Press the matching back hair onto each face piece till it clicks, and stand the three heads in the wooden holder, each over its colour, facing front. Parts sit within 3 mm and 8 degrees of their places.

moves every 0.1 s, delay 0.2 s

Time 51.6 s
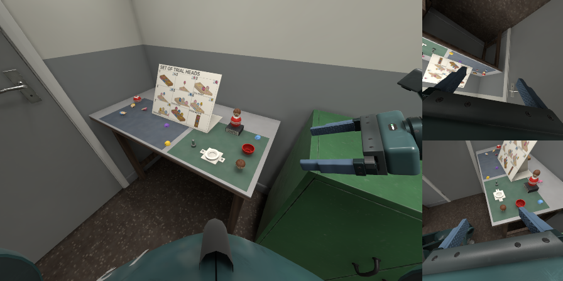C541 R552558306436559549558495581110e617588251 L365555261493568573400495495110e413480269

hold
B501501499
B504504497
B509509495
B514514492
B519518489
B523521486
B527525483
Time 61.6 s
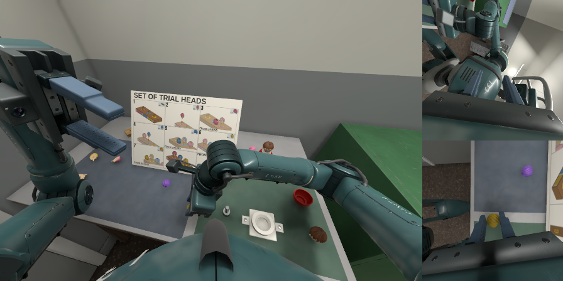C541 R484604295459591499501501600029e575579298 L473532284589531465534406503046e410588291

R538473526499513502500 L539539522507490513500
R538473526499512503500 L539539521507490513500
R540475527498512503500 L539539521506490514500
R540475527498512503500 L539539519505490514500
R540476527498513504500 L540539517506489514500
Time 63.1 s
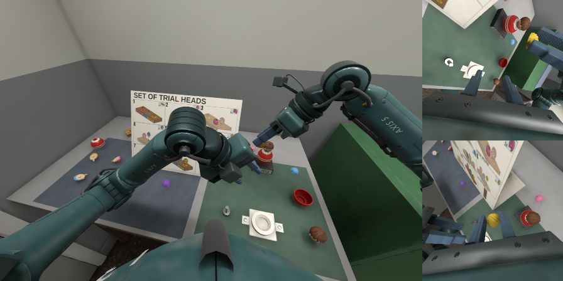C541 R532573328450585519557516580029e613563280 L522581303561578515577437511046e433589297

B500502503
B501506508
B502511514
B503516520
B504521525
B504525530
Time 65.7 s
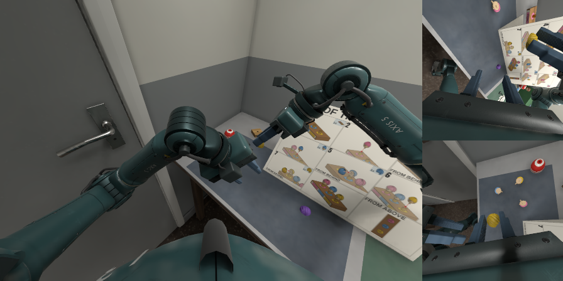C541 R533573328450585519557516580029e614563280 L522581303562577515577437511046e434589298

hold
hold
hold
R500491502498507498500 L501501490502508498500
R499482505497515495500 L503503480504515495500
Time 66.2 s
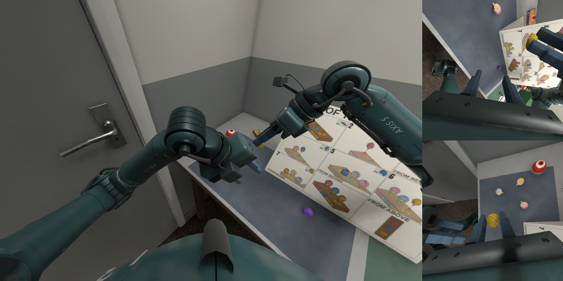C541 R532573328450585519557516581029e613563280 L522581303561577515577437511046e433589297

R496482511495524492500 L502504475504518494500
R493490516495531490500 L502503476504517494500
R491499521496534490500 L502502485503512496500
R489506524498534491500e473478525 L501501494
R487513526500534493500e473479522
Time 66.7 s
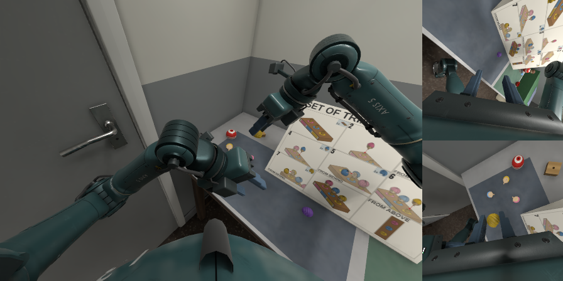C541 R530567333469591527584512553029e607556289 L523582293570571503571431488046e429592294

R487517527502533493500e474479519
R486522527503532494500e468489519
R486524527505531495500e467490517 Le501501498
R486529526506529496500e465495516
R487529526508528496500e464501514
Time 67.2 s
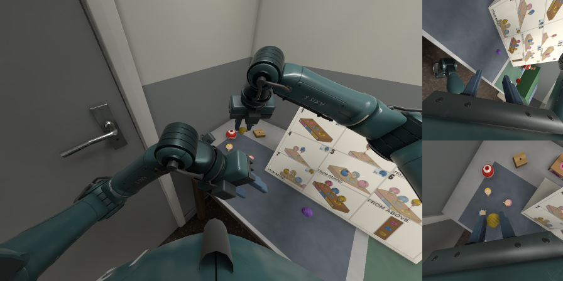C541 R523576346501593537600500497029e592547301 L524583292571571502570430486046e428593294

R486531525509528496500e460507513
R487533523511528496500
R489534521512527497500
R490535519513526497500
R492536516515526497500e459512503
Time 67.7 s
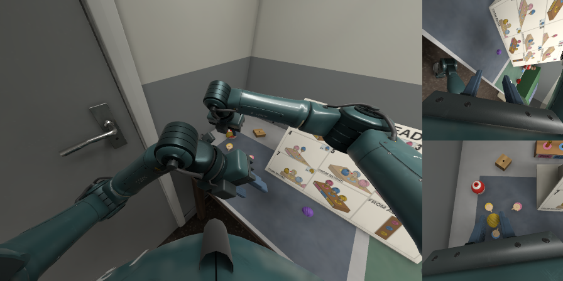C541 R517592359530586542585496447029e572548308 L524582292570571502570430486046e429593293

R494536513516525497500e461513500
R496532509512518498500e470512498
R497530505507510499500e478509498
R499518503503504500500e490501499
Re497500500
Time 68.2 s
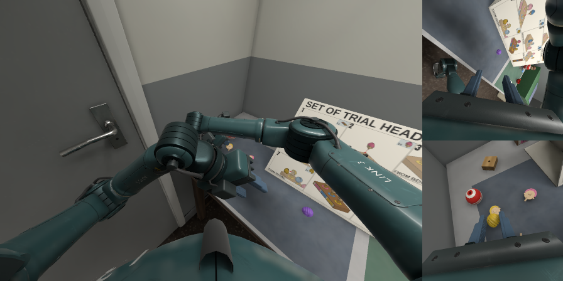C541 R513610366552573544558508419029e552555309 L524582292571571502570430486046e429593293

hold
R500500499
R501500500500500500495
R507501502
R514502505
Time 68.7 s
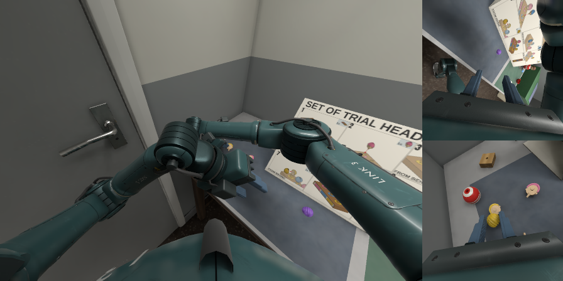C541 R513613366553573544556509418029e549556308 L524582292571571502570430486046e429593293

R517506507
R515509507
R508507504500499501500
R503503502
hold
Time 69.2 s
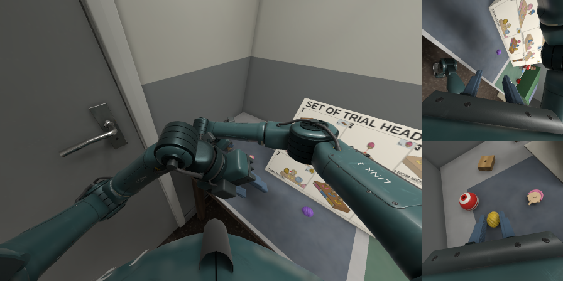C541 R520615369553573544556509418028e554556309 L524582292571571502570430486046e429593293

hold
R500501500
R500502501
R501502501
R500502501
R501502501
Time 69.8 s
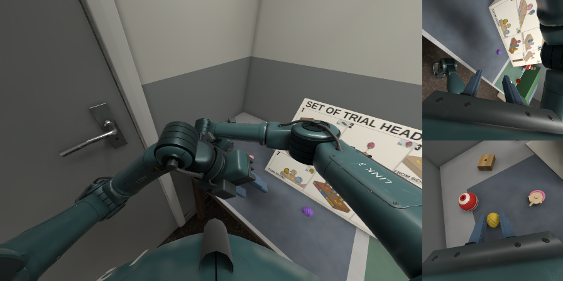C541 R520616369552573544557510418028e555557309 L524582292571571502570430486046e429593293

R501503501
hold
hold
hold
hold
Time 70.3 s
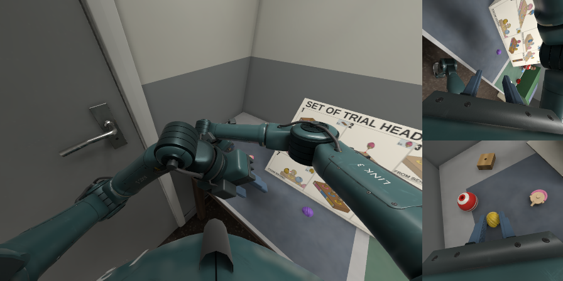C541 R520617369552573544557510418028e555557308 L524582292571571502570430486046e429593293

R494492494
R488485489
R482487484
R481495484499501499500
R487499489
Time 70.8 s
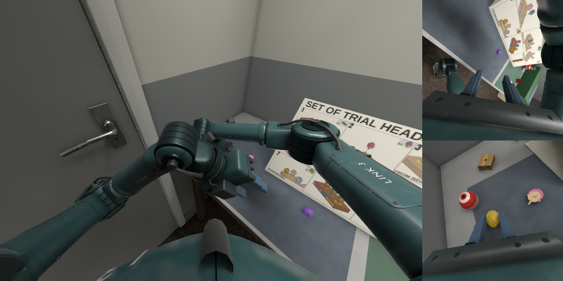C541 R518614367552573545557510418028e554556309 L524582292571571502570430486046e429593293

R494500496
hold
hold
R506501504500498500500
R512501509500495500500
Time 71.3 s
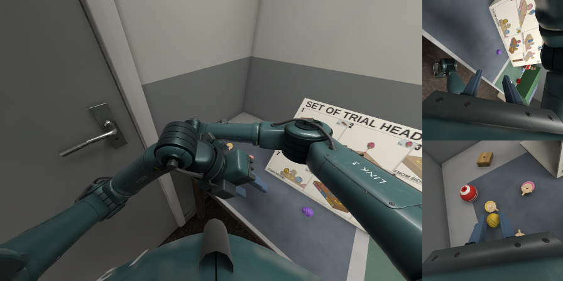C541 R512613363553573543556509418028e550556308 L524582292571571502570430486046e429593293

R515502512500494501500
R513503511500493501500
R511506511500492500500
R509508510500491500500
R505506506500493500500
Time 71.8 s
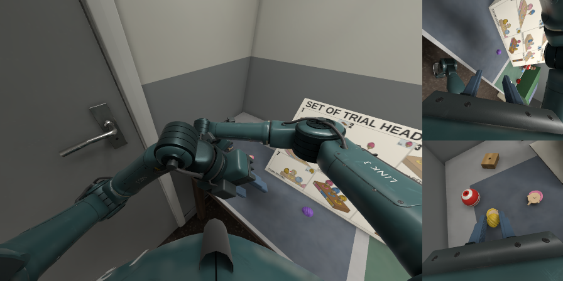C541 R518614367548573548564509423028e557555309 L524582292571571502570430486046e429593293

R502502502
hold
hold
R501501500
R501502501
R501503501
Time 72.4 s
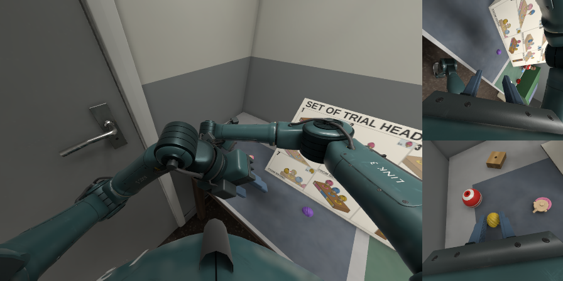C541 R520616370544573552569509428028e561556308 L524582292571571502570430486046e429593293

R500503501
R500503501
R500503501
R500502500500500500505
R500501500
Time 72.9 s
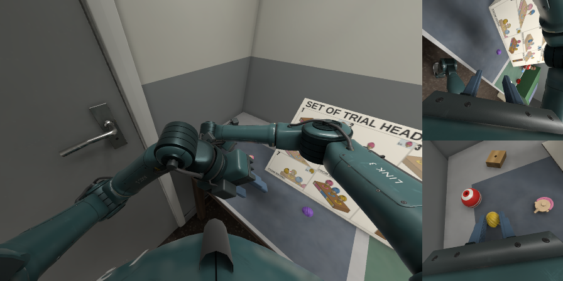C541 R520617370544573552569509428028e561556308 L524582292571571502570430486046e429593293

hold
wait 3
R496493494
R491486487
R486487482
R484494481
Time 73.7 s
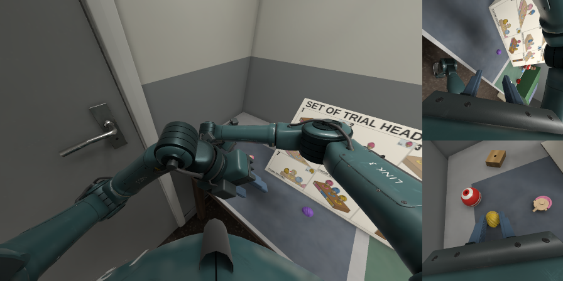C541 R519616369544573552569509429028e561556308 L524582292571571502570430486046e429593293

R488499487
hold
hold
hold
hold
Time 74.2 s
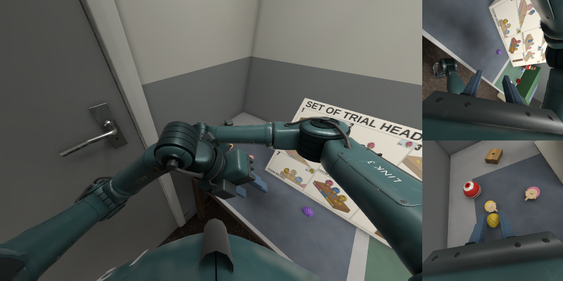C541 R514613362544573552569509428028e559555309 L524582292571571502570430486046e429593293

R505501506
R509501511500499500500
R512501514501498500500
R511502513501498500500
R510505512501498500500
R508508511500497500500
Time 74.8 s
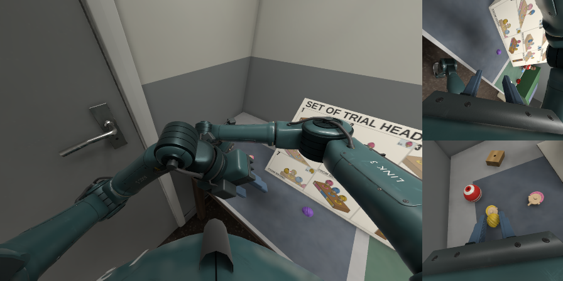C541 R517614366543573553570510429028e561555309 L524582292571571502570430486046e429593293

R504506507500498500500
hold
hold
hold
R500501500
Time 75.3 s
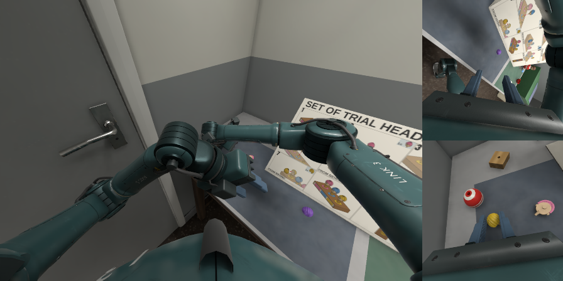C541 R520616370542573555572510431028e563556308 L524582292571571502570430486046e429593293

R501502501
R501502501
R501502501
R500503501
R500503501
hold
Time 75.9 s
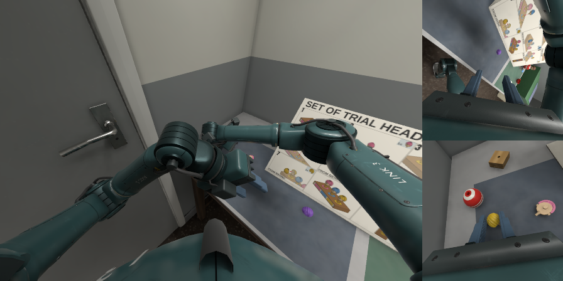C541 R521617371542573555572510431028e563556308 L524582292571571502570430486046e429593293

hold
hold
R500500500499496499492
R500500500499493497500
R500500500498490496500
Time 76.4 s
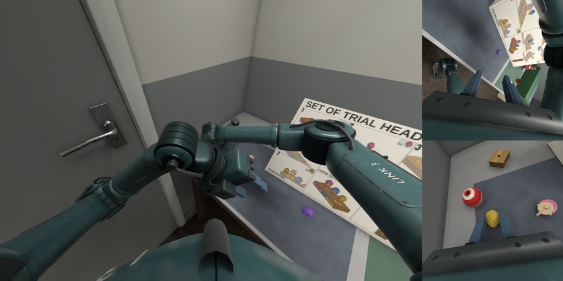C541 R521618371542573555572510431028e562556308 L524582292571571502570430486046e429593293

R500501500498488496500
R500503502498490497500
R501505503499494498500
R502508503
R503510503
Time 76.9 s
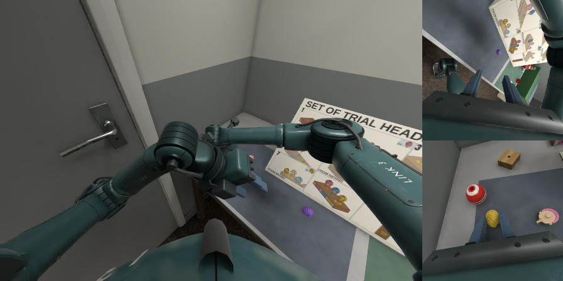C541 R520618371536572559583504445027e566555308 L524582292571571502570430486046e429593293

R503513504
R504514503
R503515502
hold
hold
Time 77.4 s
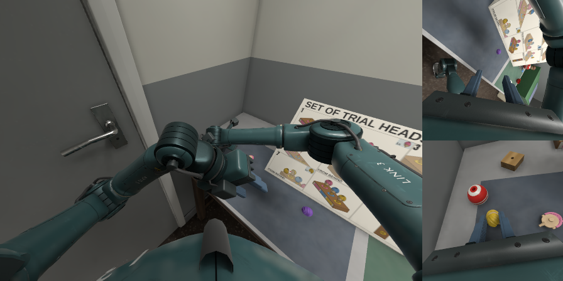C541 R521618373536570561584504446027e565556309 L524582292571571502570430486046e429593294

R503513501
R501506498
R500497495
R499485496
R498478496
R491482489
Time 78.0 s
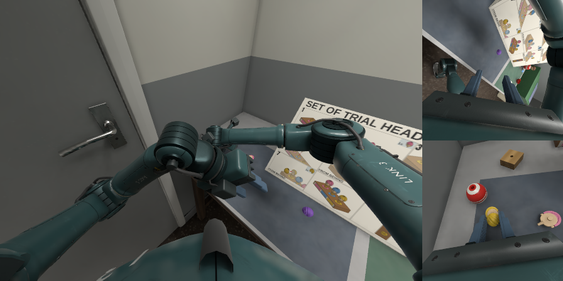C541 R520617371535572560584503446027e566555308 L524582292571571502570430486046e429593293

R485487482
R484493480e491493502
R489498485e494496501
R494500492
hold
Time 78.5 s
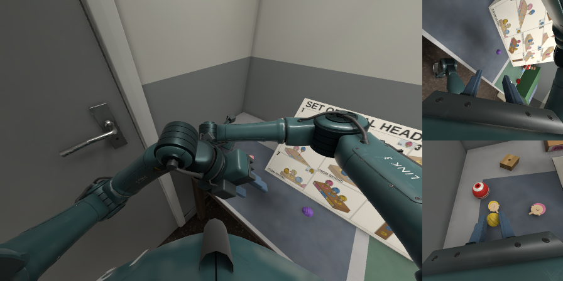C541 R515610365535572560584503446027e565551309 L524582292571571502570430486046e429593293

hold
hold
R500497498499507504500
R500496496498513508500
R501505499498513508500
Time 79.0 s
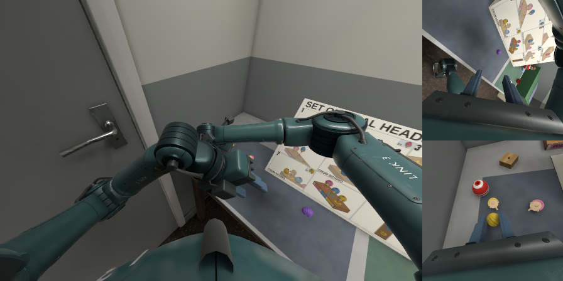C541 R514610363536572559584504446027e564551309 L524582292571571502570430486046e429593293

R503515503499509505500
R503514503500505503500
hold
R500501500
hold
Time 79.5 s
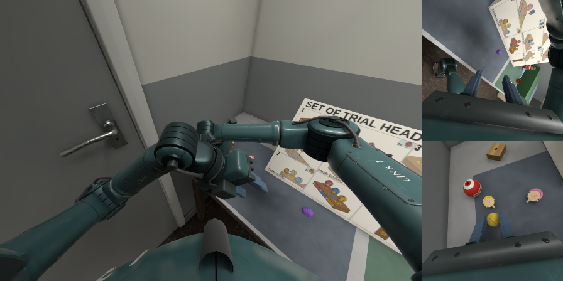C541 R515614363538577551572510432027e563554308 L524582292571571502570430486046e429593293

R500499500500501500500
R499494501499506501500
R499491503498511503500
R501497509498512503500
R505505515499509502500
R504507512499505501500
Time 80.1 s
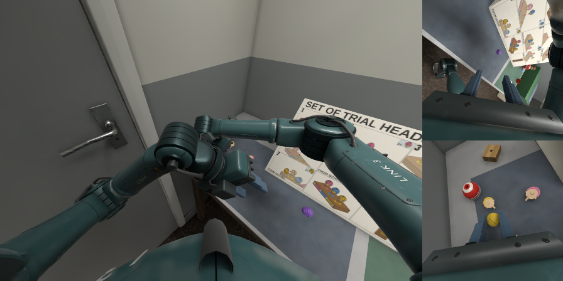C541 R515611364541579546565511425027e561554309 L524582292571571502570430486046e429593293

hold
hold
hold
R507500507500500500505
R514501513500500501500
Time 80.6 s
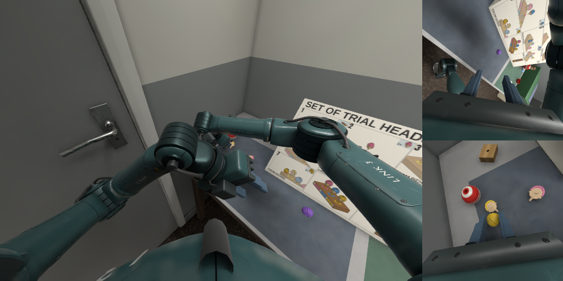C541 R516614368543580542560510420027e557555309 L524582292571571502570430486046e429593293

R517505515499500502500
R514509513
R508507507
hold
R500500500
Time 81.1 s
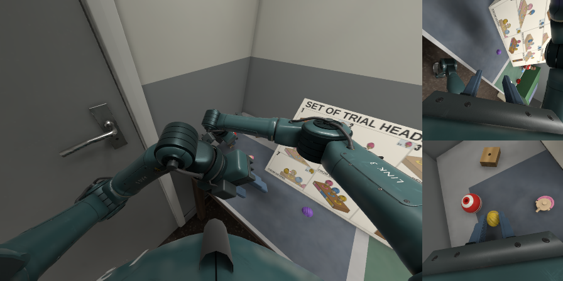C541 R522616374541581541559510420027e560556309 L524582292571571502570430486046e429593293

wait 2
R500501500
R500502501
R501503501
R501503501500500501500
R501502501
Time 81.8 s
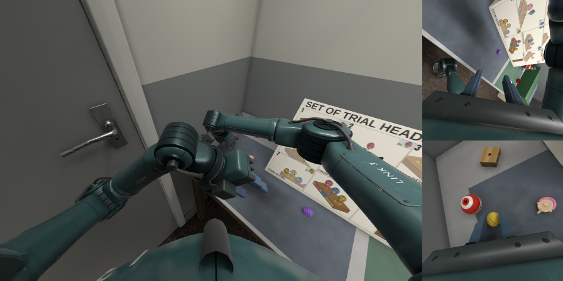C541 R523617374541581541559511420027e560556308 L524582292571571502570430486046e429593293

R500502501
hold
hold
hold
R500500500499496499492
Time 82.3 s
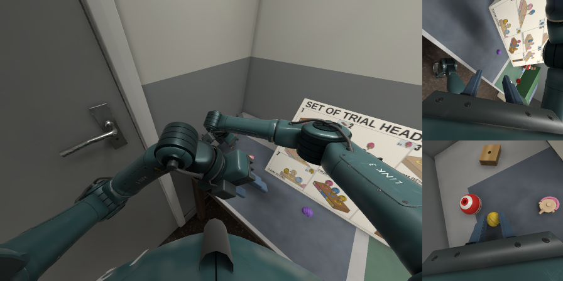C541 R523618374540582541559511420027e560557308 L524582292571571502570430486046e429593293

R500500500498492497500
R501501501497490497500
R501503501497491497500
R501506502498494498500
R502509503
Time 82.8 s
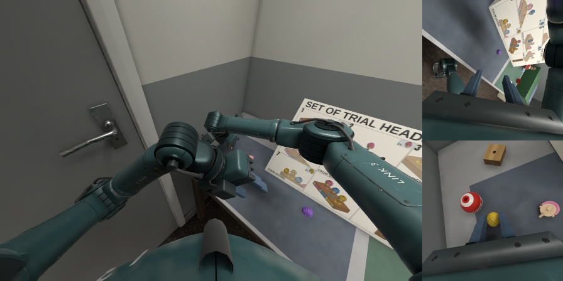C541 R523618374539581543567508426027e561556308 L524582292571571502570430486046e429593293

R503513503
R504516503
R504519503
R505521504
hold
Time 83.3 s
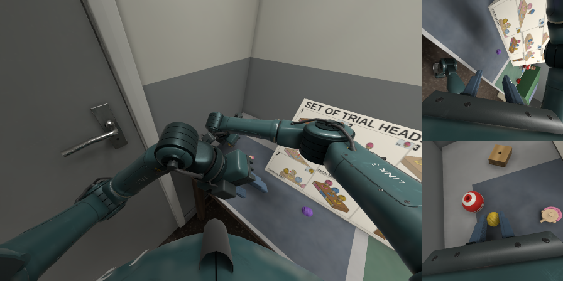C541 R523618376538581545571506429027e562557309 L524582292571571502570430486046e429594294

hold
hold
R503519501
R501509498
R499498495
R498489494
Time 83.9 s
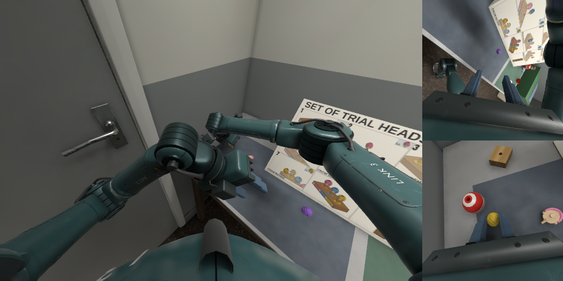C541 R523618377539580545571506430027e561557309 L524582293571571502570430486046e429594294

R497480495
R490481491
R484487485
R483494484
R487497488
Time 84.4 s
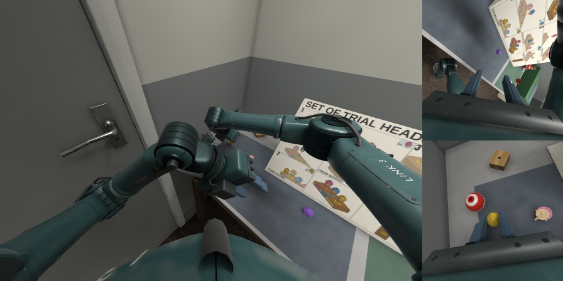C541 R521612373538582544571505429027e563553309 L524582292571571502570430486046e429593293

R493500494
hold
hold
hold
R502491495500498505508
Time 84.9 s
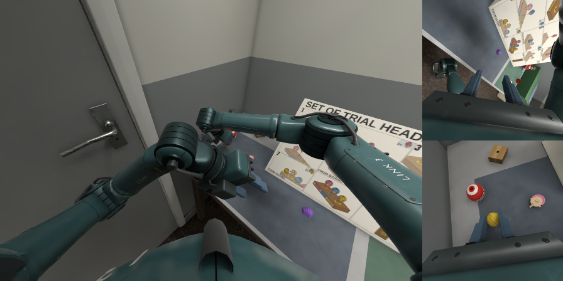C541 R516610368538582544571505429027e560553309 L524582292571571502570430486046e429593293

R504481488500496510500
R510476478499494515500
R514480468498493518500
R518484461499492519500
R520488457499492519500e565501471
